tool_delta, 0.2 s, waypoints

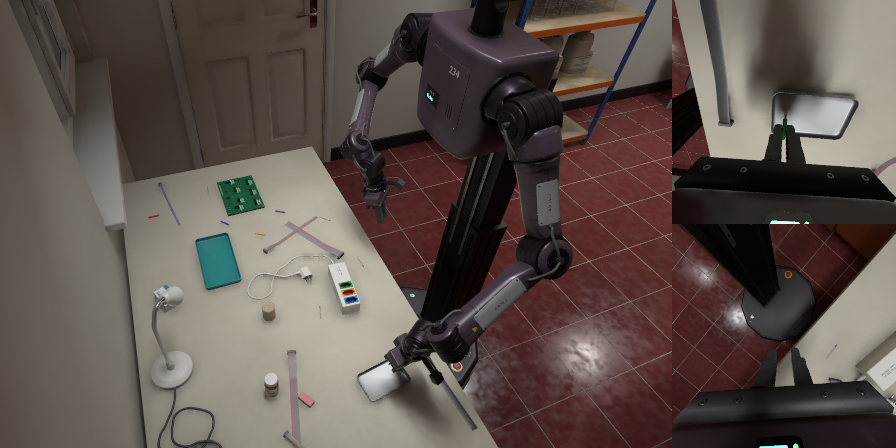R 191 1053 1119, 24 97 -10, -38 0 -93, 20. L 208 1126 627, -12 97 23, -87 1 -50, 5. Base. Camera 1178, 3 70 72, 100 -4 0

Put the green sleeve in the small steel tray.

R500501500500500500500 L503500516500500500495
